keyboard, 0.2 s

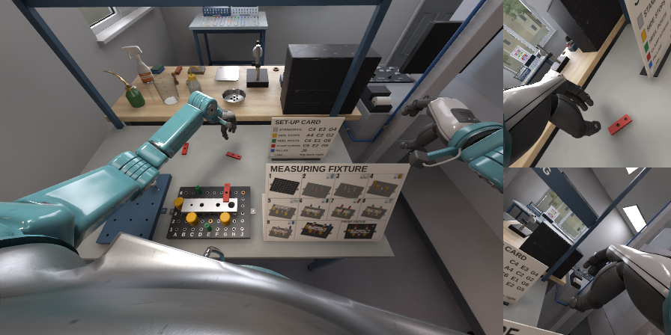R 377 277 322, 14 83 54, 21 -56 80, 65, tips 15 6 125, 24 87 125, 7 87 126. L -99 504 558, 0 100 0, -37 -1 -93, 34, tips 15 -22 124, 24 -71 125, 6 -71 125. Base. Head 14 53. Camera 660, 0 80 60, 100 0 0

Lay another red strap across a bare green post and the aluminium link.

B 1 -8 -0.8
